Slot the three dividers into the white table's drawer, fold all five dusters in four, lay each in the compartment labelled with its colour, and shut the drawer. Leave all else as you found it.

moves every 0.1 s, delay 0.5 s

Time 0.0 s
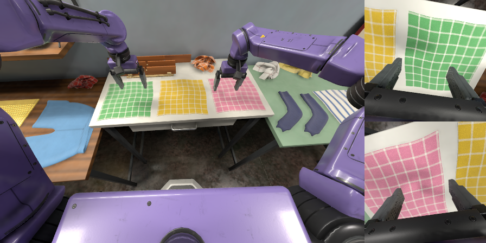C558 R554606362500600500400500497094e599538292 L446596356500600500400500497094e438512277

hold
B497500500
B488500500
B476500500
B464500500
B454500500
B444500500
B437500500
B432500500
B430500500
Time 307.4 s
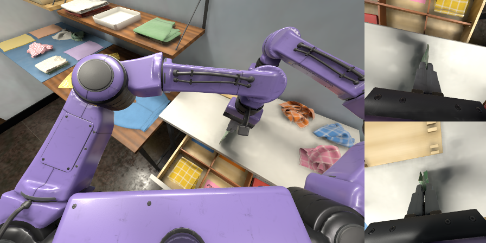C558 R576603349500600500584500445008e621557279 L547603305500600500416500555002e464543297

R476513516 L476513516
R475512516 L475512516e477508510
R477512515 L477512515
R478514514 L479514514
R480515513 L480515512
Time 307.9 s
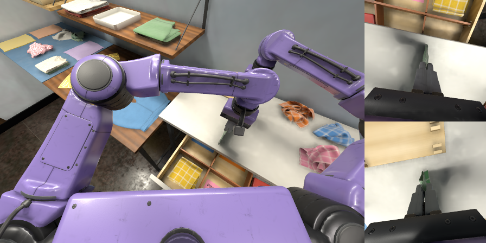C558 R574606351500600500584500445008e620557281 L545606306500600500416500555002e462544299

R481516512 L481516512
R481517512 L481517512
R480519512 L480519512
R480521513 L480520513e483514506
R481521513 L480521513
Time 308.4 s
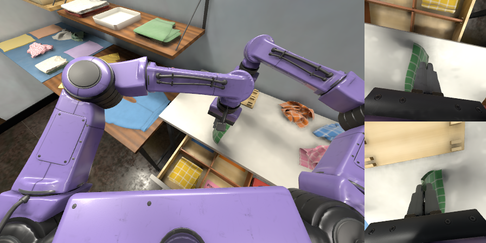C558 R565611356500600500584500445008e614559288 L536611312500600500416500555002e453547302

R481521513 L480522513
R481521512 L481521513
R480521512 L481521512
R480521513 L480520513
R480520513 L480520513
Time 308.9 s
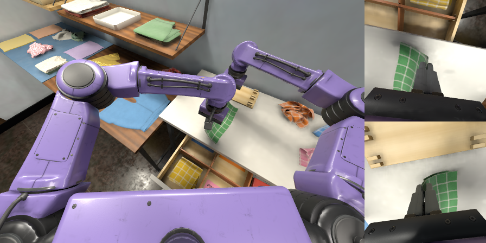C558 R558618361500600500584500445008e608560294 L529618317500600500416500555002e447550304

R480519513e481512512 L481519513e485515503
R486513509 L486514509e488511502
R492508505
R497503502
L499501500
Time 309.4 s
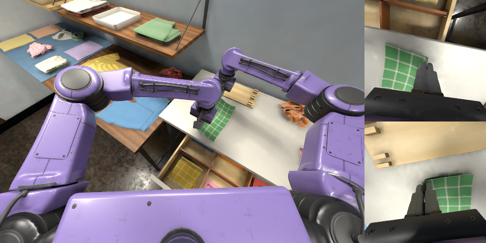C558 R549627367500600500584500445008e599564301 L520627323500600500416500555002e439555306

hold
hold
hold
hold
R498500501500500500506 L498500502500500500515
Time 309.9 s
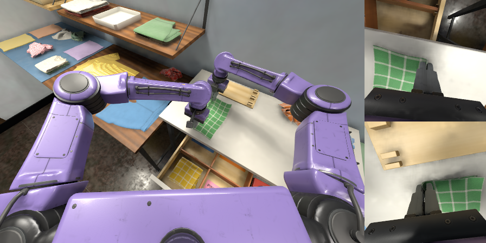C558 R545631370500600500584500445008e596566303 L516631325500600500416500555002e437558307

R495500503500500500519 L495500504500500500524
R493500505 L493500505
R492500505500500500513 L492500505500500500514
R492500505 L492500505
R492497505 L492497505
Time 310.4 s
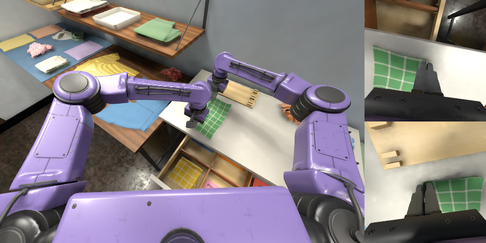C558 R545631370500600500584500445008e595566304 L516631326500600500416500555002e436558307

R494486504 L494486504
R497474503 L496474502e495488497
R498474501 L499474501
L500483499
R500493499
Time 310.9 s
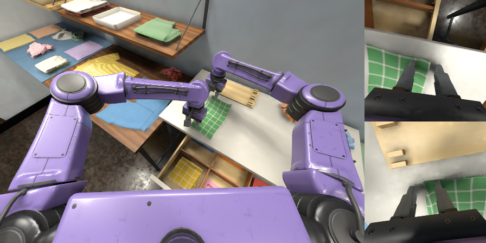C558 R543632371500600500584500445040e593566305 L514632327500600500416500555040e435558307

hold
hold
hold
R505497493500506500500 L498497503500507500500
R511494487499513501500 L496495507501513499500
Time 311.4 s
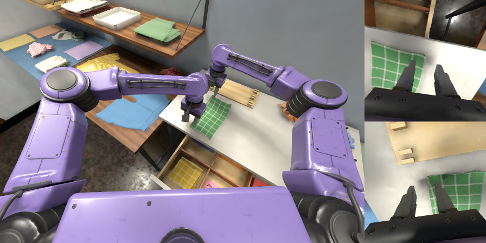C558 R541624372500600500584500445040e591563305 L512624328500600500416500555040e433554306

R516492482499519501500 L495492511501519499500
R517491479498522501500e525492485 L495491512501521499500
R516491478499522501500e525494485 L496491513501522499500
R515491477498522501500 L497491513501522499500e496511502
R513491478498522501500 L498492514502523499500e498510502
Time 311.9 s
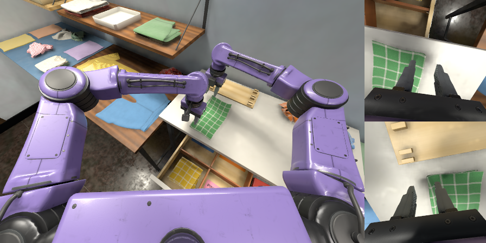C558 R542624372500600500582500443040e593562304 L512624328500600500418500557040e433555306

R512492478498523502500 L500492514501523498500e499510502
R511493477499523502500 L501493514501523498500e501510502
R510495477499523502503 L502495514501522498503
R508497477499522501500 L503497514501522498500
R507498478498522501500 L505498514501522498500
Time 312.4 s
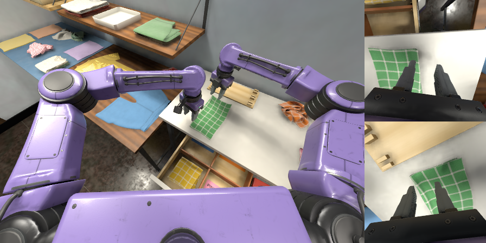C558 R548621364498600499563500422040e602559298 L511621333502600501437500578040e430558306

R505499478499522502500 L506499513501522499500
R505499479499522502500 L507499513501522499500
R503499479499522502500 L508500512501522498500e511513503
R503500479499522502500 L509500512501522498500e512514503
R501500480499522502500 L510500511500522498500
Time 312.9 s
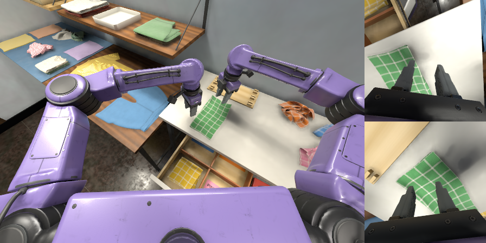C558 R552618355496600499536501407043e610557292 L511618339505600501464501593043e431561307

R500500481500522502500 L511500511500522498500
R499500481500522501500 L512500510500522498500
R499499482500522502500 L514500509500522498500
R498500483500522502500e509502489 L514499508500522498500
R498499484500523502503 L514500508500522498500
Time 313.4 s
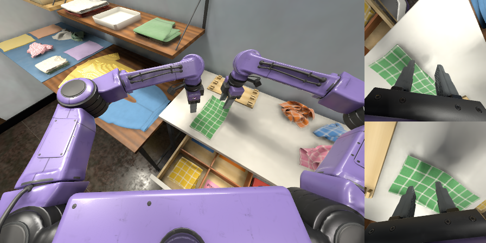C558 R553618347493600500507500400043e616555286 L514618344507600500493500600043e435565308

R497500485500523502500 L515500507500522498500e519511499
R496499485500522502500 L516500506500522498500
R495500486500522501500 L516500505500523498500
R495500487500521501500 L516500504500521498500
R497500491500516501500 L511500502500516499500
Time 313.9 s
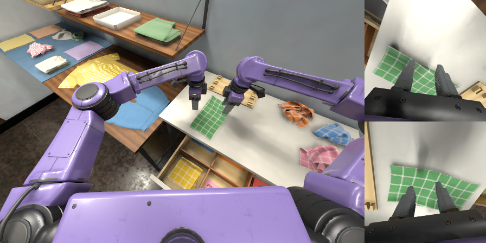C558 R553618340491600502480501402043e619554282 L519618347509600497520501598043e440568308

hold
R499500498 L502500500
hold
hold
hold
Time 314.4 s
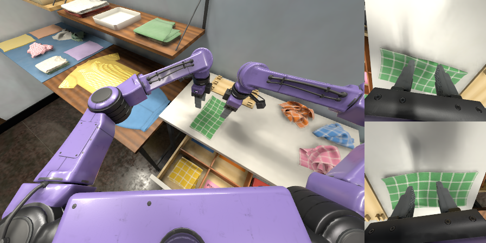C558 R552618334490599506450500414046e621554278 L525618350510599493550500586043e450571307

R496510501 L504509497500501499500
R492520501501501501500 L508519493
R489529502501502501500 L511529490499503499500e503518498
R488531502501503501500 L512532490499503499500e506519498
R492525502 L509526493e505517498
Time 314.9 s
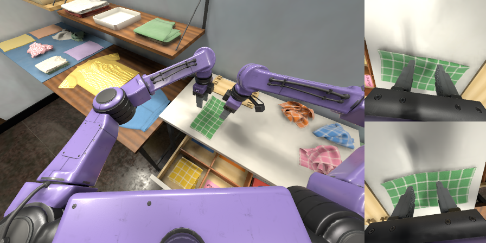C558 R551618333490599506445500416046e622554277 L526618350510599493555500584043e451571307

R495518501 L505518496
R498511500 L501511498
R499509499 L500508499
R500507500 L500507500
R500507500 L500507500
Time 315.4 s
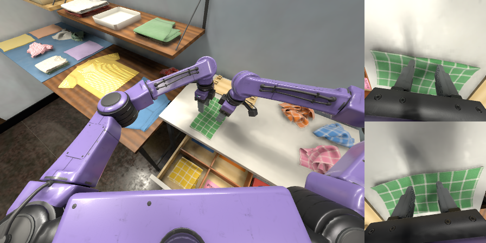C558 R548627334489599507443500418046e620556281 L530627347511599492557500582043e453576306

R500505500
hold
R500502500500500500497
R500502500500500500496
L500501500
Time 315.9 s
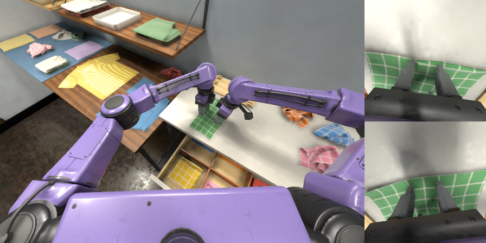C558 R547631334489599508443500418046e619557282 L530631347511599492558500582043e453578306

R500502500500500500503
hold
hold
hold
R500502500500500500493 L500501500500500500495
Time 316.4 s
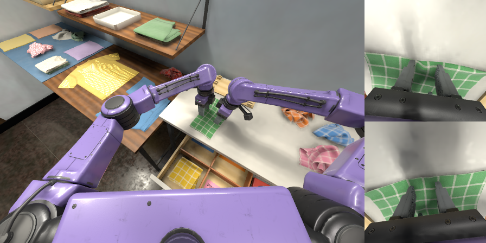C558 R547631334489599508443500418042e619557282 L530632347511599492558500582043e453579307

hold
hold
hold
hold
hold
hold
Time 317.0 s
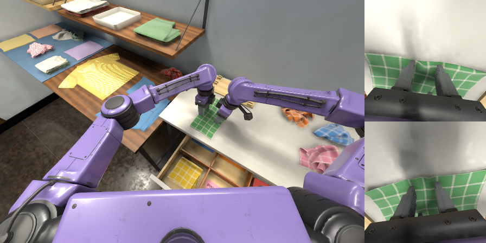C558 R547631334489599508443500418038e619557282 L530632346511599492558500582038e453579307

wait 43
R500502500500500500493 L500501501500500499493
hold
hold
hold
hold
hold
hold
hold
